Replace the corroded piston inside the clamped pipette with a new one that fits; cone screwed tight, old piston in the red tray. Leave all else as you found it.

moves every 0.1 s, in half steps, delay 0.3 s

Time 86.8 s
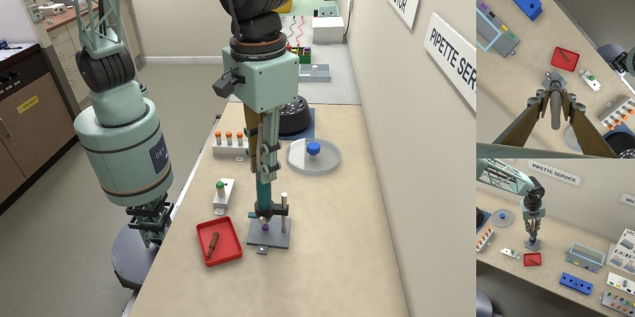C538 R504604377500600500461500592031e438447444

R498500502500582500500
R498500500500582500500
R498500500500582502500
R498500502500584502500
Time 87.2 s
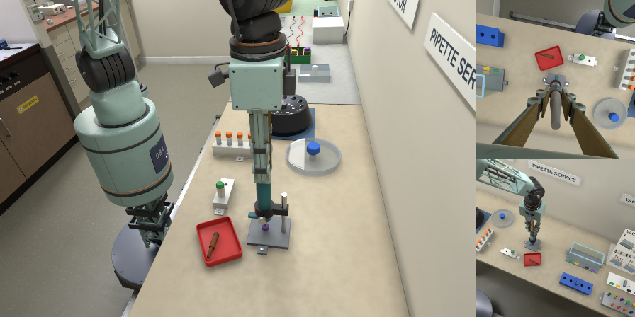C538 R504604377500600500522500597031e438447444

R498500502500584500500
R498500502500582500500
R498500502502582500500
R498500502502582500500
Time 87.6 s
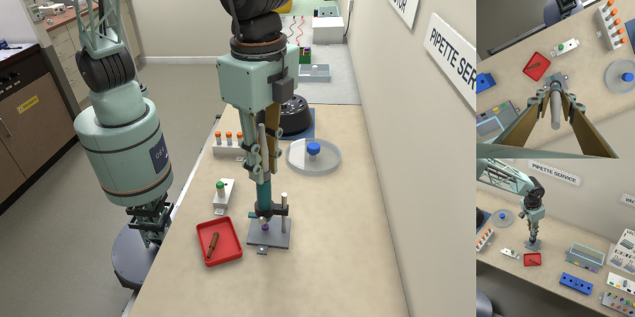C538 R504604377500600500570500572031e439447444

R498500502500582500500
R500500502500582500500
R500500502502582500500
R500500502502582500500
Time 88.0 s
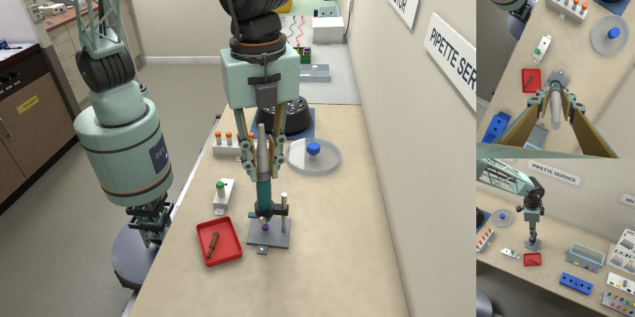C538 R504604377500600500599500517031e439447444

R498500502500582500500
R500500502500582500500
R500500502500582500500
R500500502500582500500
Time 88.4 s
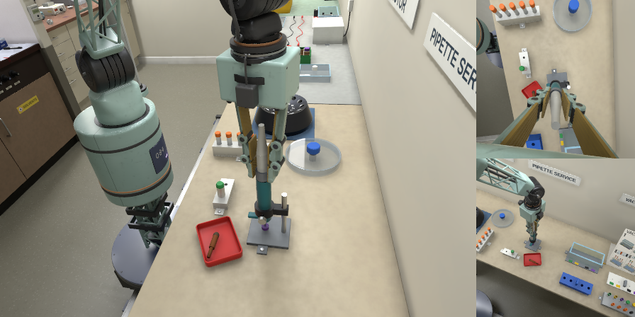C538 R504604377500600500586500449031e439447444

R500500500500582500500
R500500500500580498500
R500500500500580498500
R500500500500582500500
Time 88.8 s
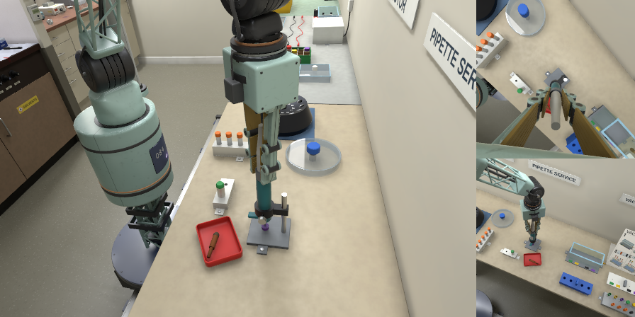C538 R504604377500600500540500408031e439447444

R500500500500582500500
R500500500500576500510
R500498500500548500500
hold
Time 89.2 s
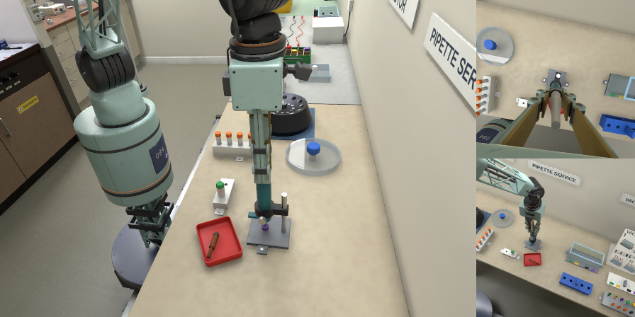C538 R504604377500600500479500402031e439447444

hold
hold
hold
hold
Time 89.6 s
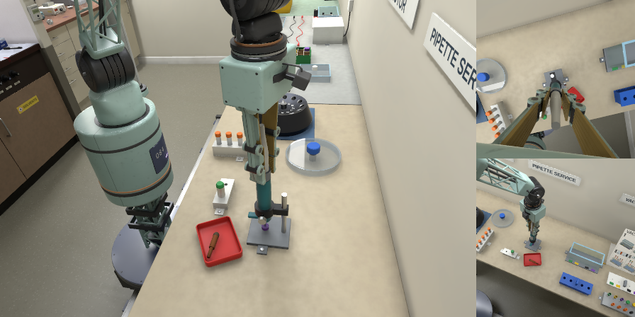C538 R504604377500600500445500417031e439447444

hold
R500502502500494500500
R500502500500466500500
R500500500500436500500
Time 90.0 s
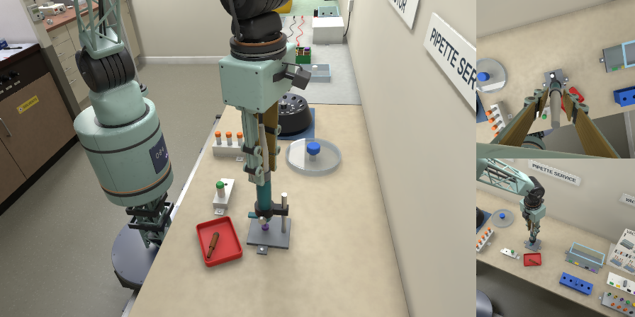C538 R504604377500600500445500416041e439447444

R500500500500420500500
R500500500500418500500
R500500500500418500500
R500500500500418500500
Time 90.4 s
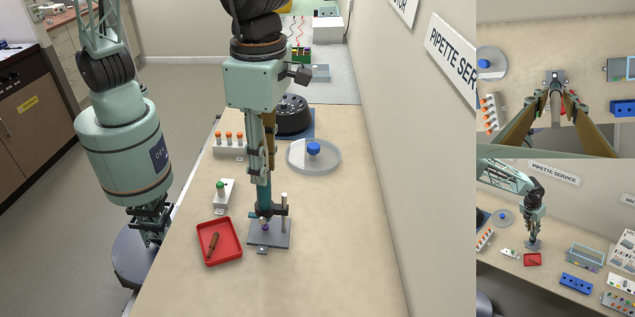C538 R504604377500600500468500405041e439447444

R500500500500418500500
R500500500500418500500
R500500500500418500500
R500500500500418500500
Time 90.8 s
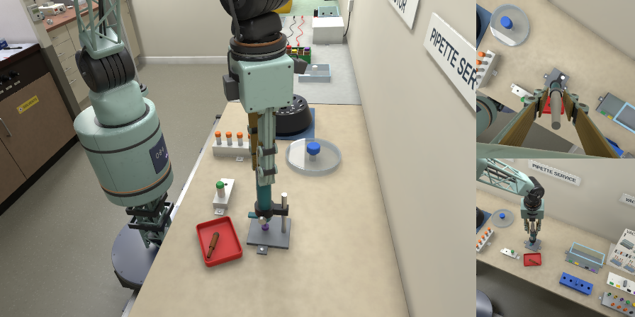C538 R504604377500600500530500405041e439447444

R500500500500420500500
R500500500500420500500
R500500500500418500500
R500500500500418500500
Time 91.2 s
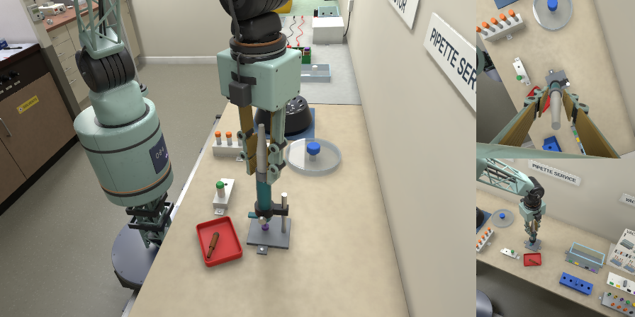C538 R504604377500600500580500440041e439447444

R500500500500418500500
R500500500500418500500
R500500500500420502500
R500500500500420502500
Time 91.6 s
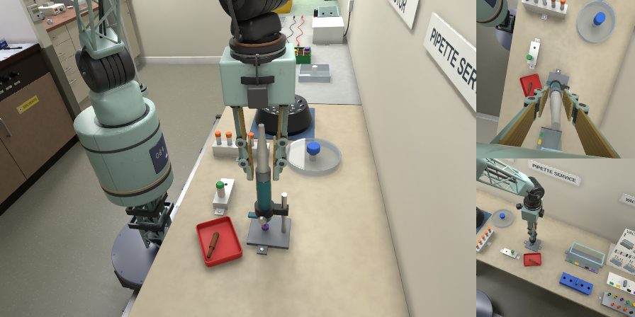C538 R504604377500600500600500498041e438447444

R500500500500418500500
R500500500500418500500
R500500500500418500500
R500500500500418500500
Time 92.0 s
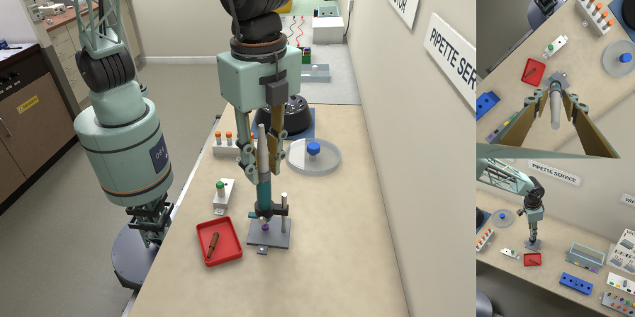C538 R504604377500600500582500557041e439447444

R498500500500420500500
R500500500500420500500
R500500500500418500500
R500500500500418500500
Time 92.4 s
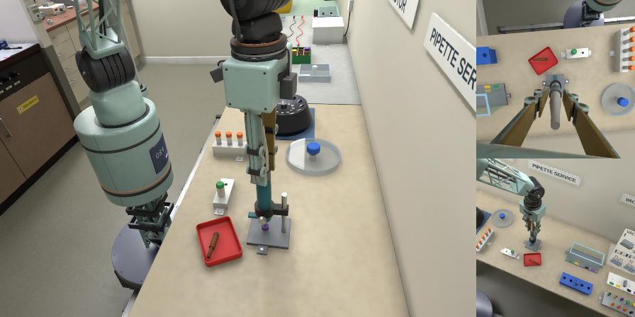C538 R504604377500600500533500594041e439447444

R500498500500418500500
R500500500500418500500
R500500500500418500500
R500500500500424500500
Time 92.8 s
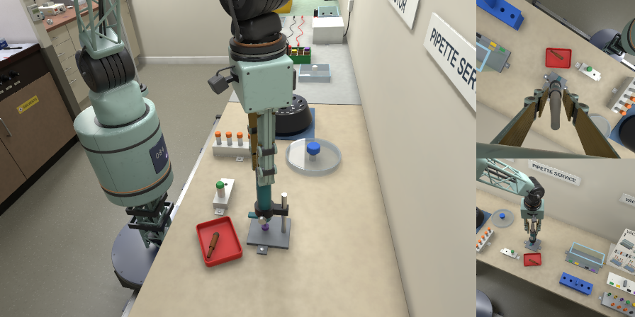C538 R504604377500600500472500596041e439447444

R500500500500454500500
R500500500500486500500
hold
R500500500500500500479
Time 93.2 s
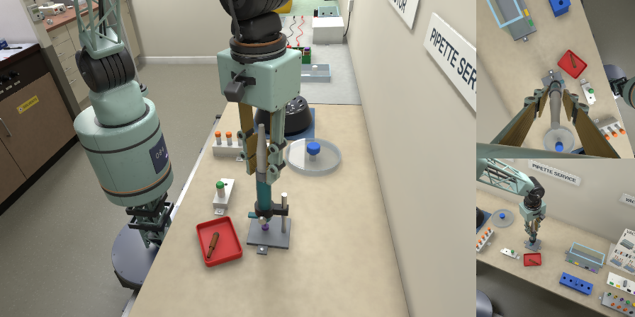C538 R504604377500600500422500562041e439447444

hold
hold
hold
hold
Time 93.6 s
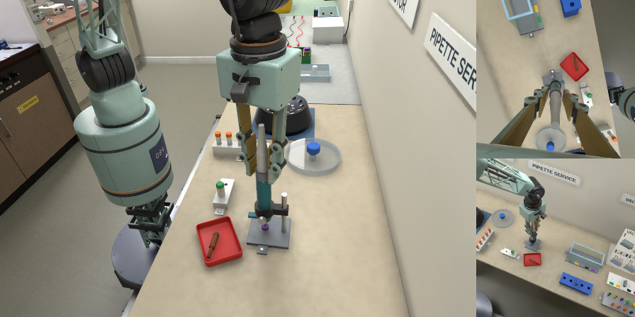C538 R504604377500600500417500556041e439447444

hold
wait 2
R500500502500536500500
R500500502500570500500
R500500502500582500500
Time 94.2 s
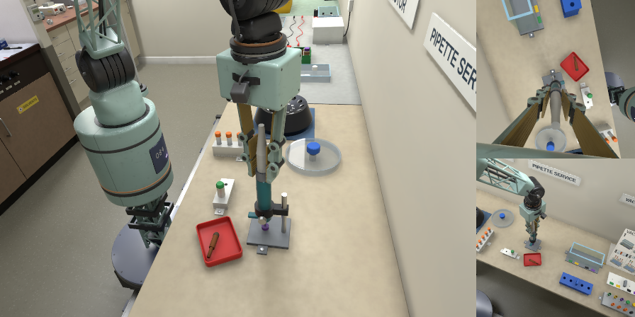C538 R504604377500600500417500556031e439447444

R500500500500582500500
R500500500500582500500
R500500500500582500500
R500500502500582500500
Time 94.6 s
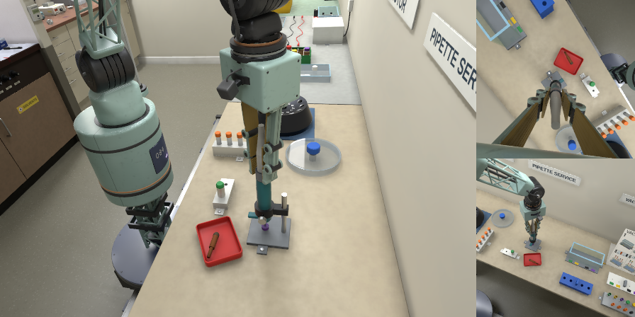C538 R504604377500600500441500581031e439447444

R500500500500582500500
R500500500500582500500
R500500500500582500500
R500500500500580500500
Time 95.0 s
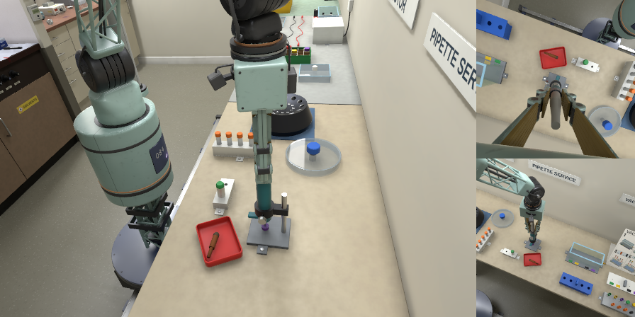C538 R504604377500600500508500600031e439447444

R500500500500580500500
R500500500500582500500
R500500500500582500500
R500500500500582500500
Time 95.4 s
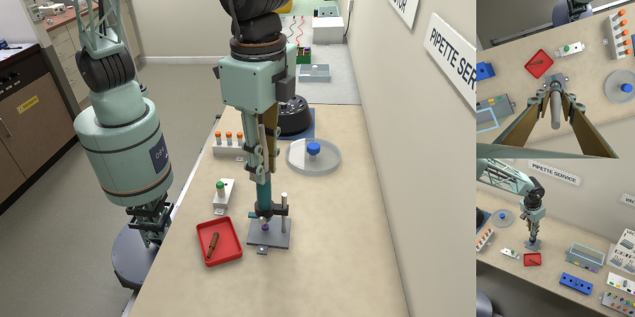C538 R504604377500600500564500577031e439447443

R500500500500582500500
R500500500500582500500
R500500500500582500500
R500500500500582500500
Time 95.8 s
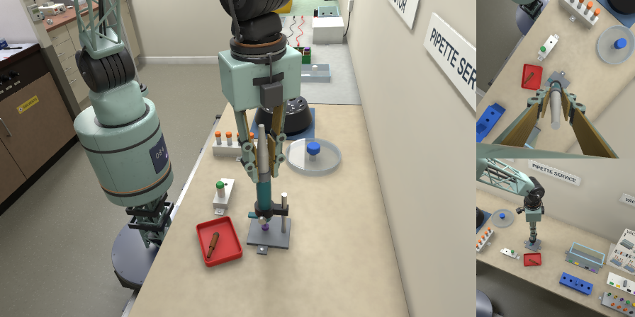C538 R504604377500600500597500525031e439447444

R500500500500582500500
R498500500500582500500
R498500500500580500500
R498500500500580500500
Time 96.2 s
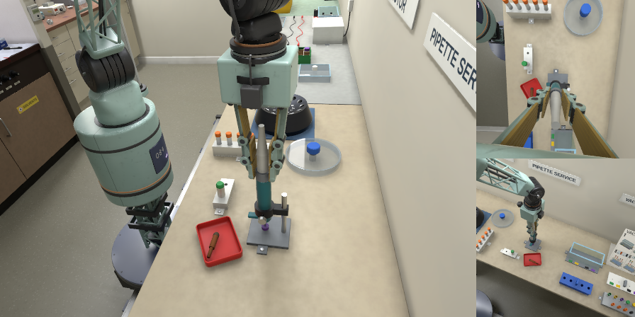C538 R504604377500600500593500463031e439447443

R500500500500582500500
R498500500500584500500
R500500502500584500500
R500500502500584500500
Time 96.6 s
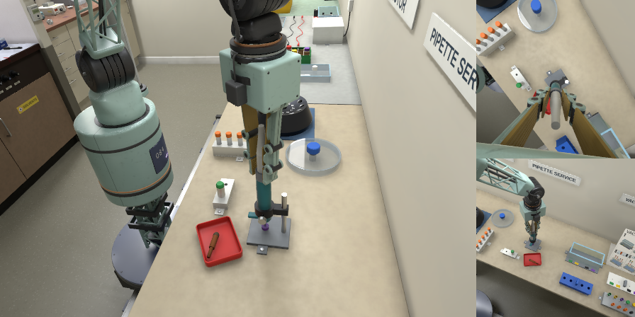C538 R504604377500600500554500416031e439447444

R500500500500582500500
R500500500500584500500
R500500500500580500500
R500500500500550500500
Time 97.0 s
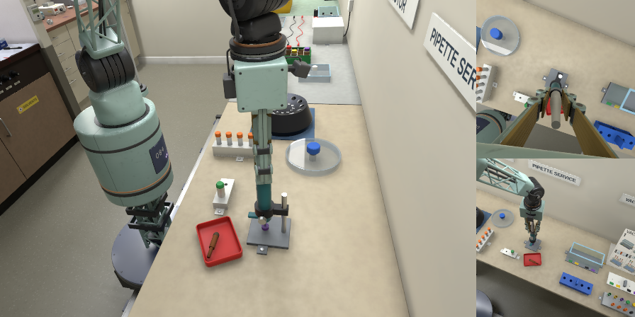C538 R504604377500600500496500400032e439447444

R500500500500520500500
hold
R500500500
R500500500500502500529
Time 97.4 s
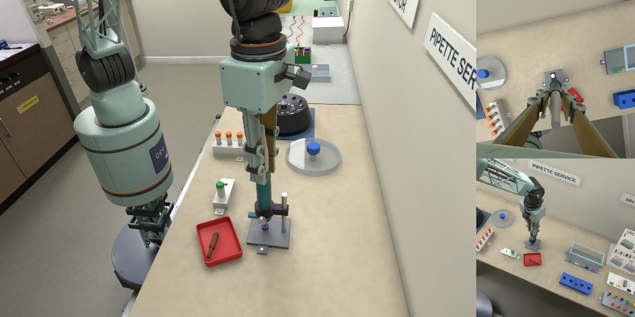C538 R504604377500600500447500415031e439447444

hold
hold
hold
hold
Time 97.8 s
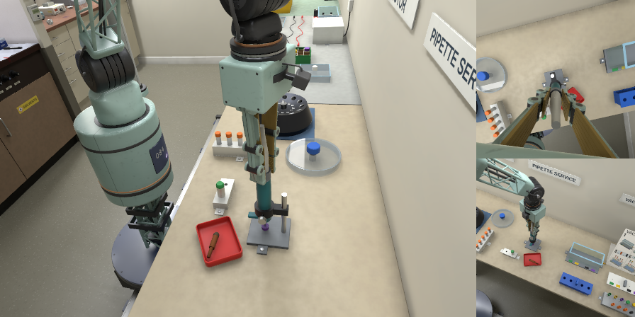C538 R504604377500600500446500416031e439447444

hold
R500494500
R500464500
R500430500
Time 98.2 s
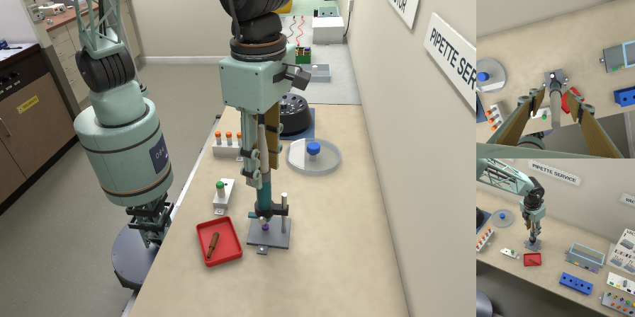C538 R504604377500600500445500416060e439447444

R500406500
R500402500
R500400500
R500402500
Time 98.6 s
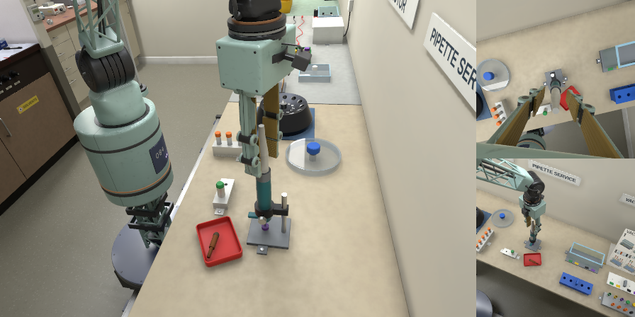C538 R504596377500600500445500416060e436444447

R500414500
R502428500
R502446500
R502464498
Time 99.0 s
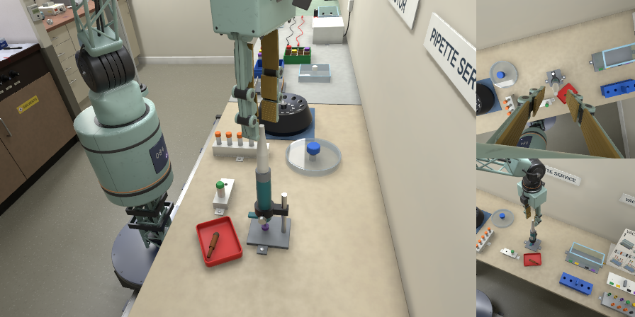C538 R504572377501600499445500416060e428439454

R500482498
hold
R500500500
hold
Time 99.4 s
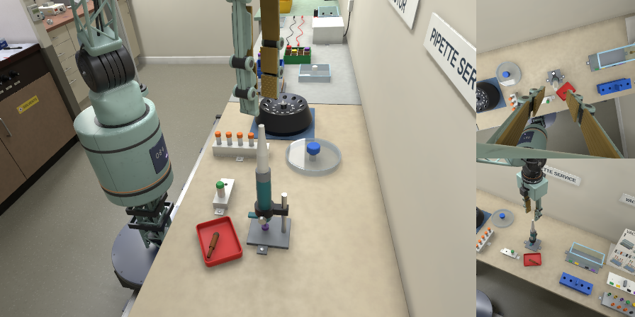C538 R504561377500600499445500416060e426438457

hold
hold
hold
hold
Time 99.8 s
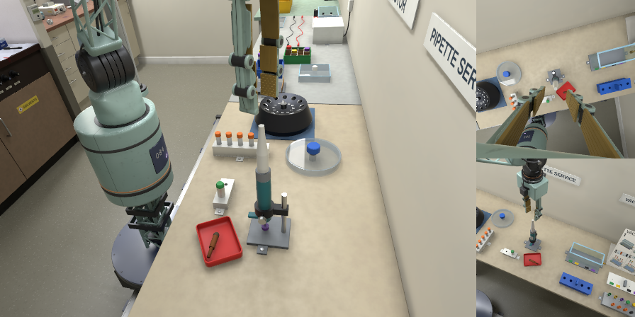C538 R504561377500600500445500416060e426438457

hold
hold
hold
hold
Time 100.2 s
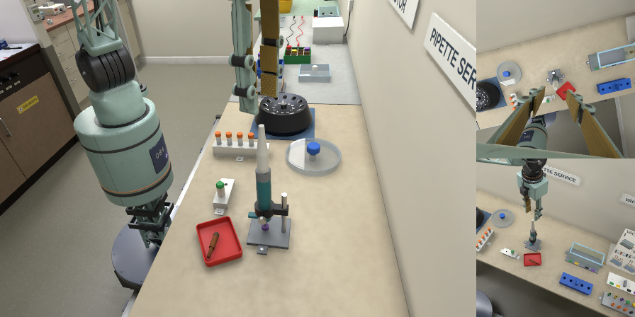C538 R504561377500600500445500416060e426438457

done
